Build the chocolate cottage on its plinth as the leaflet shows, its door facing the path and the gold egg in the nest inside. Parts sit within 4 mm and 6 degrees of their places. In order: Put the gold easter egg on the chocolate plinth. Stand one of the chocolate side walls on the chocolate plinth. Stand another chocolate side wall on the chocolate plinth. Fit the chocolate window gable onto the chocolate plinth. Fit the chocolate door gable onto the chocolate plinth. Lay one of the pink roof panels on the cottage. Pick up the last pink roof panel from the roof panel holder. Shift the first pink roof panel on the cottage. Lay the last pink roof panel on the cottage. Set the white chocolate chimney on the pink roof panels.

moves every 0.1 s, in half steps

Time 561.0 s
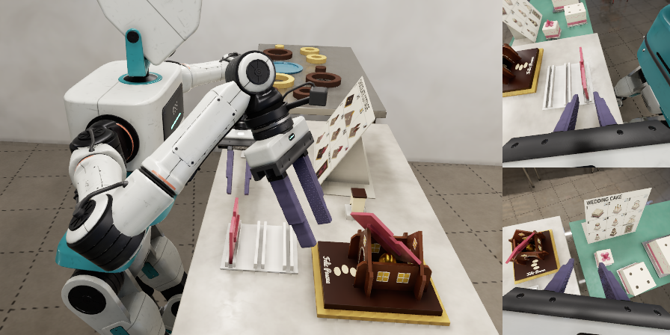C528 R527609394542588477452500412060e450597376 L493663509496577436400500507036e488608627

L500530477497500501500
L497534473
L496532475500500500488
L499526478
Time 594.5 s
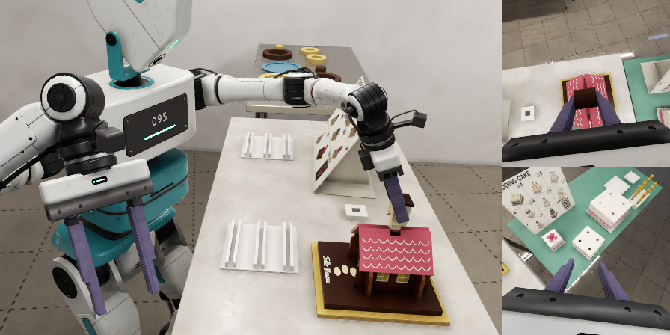C528 R460612359525588461415500447059e382595378 L582638452539592496493499400046e533592524

R576540548509494501500 L503498499
R582542554512490500500 L501496498
R582544554514488499500
R583544557520486498500 L500498500
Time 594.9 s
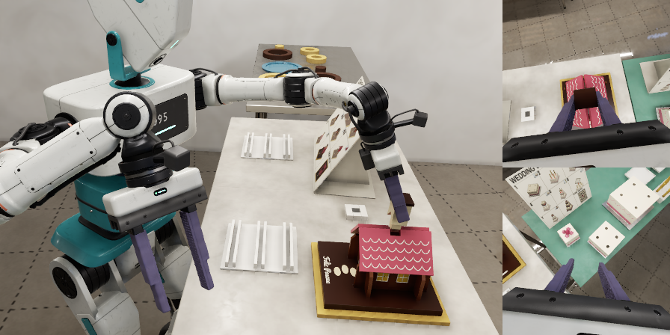C528 R477621370527591470419505442059e395596377 L582637452539592496493499400046e533592524

R585544558522484499500
R585544558523484497500
R584544559523482497500
R582542558525480496500e552514509
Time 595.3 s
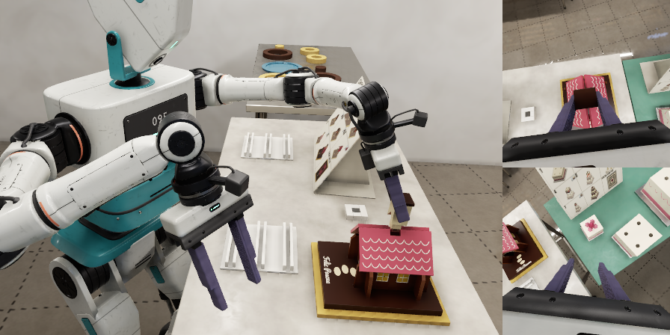C528 R498631384531595492428518433059e409600378 L583637452539592496493499400046e533592524

R582542558525480496500e553516512
R583540557524482495500
R584540559522482494500
R585540558522484494500
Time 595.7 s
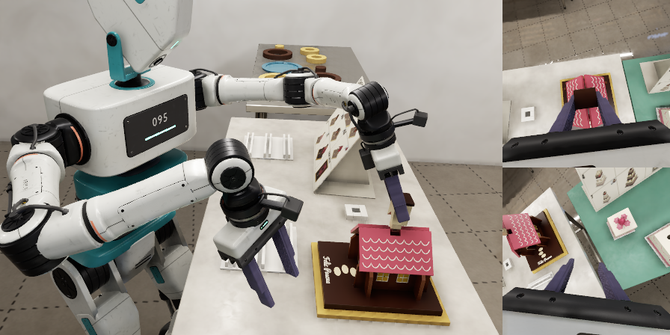C528 R516641397533594514439532428059e422604381 L583637452539592496493499400046e533592524

R583540557520486493500
R583540557517488494500
R582540554515488495500
R580540550512492495500
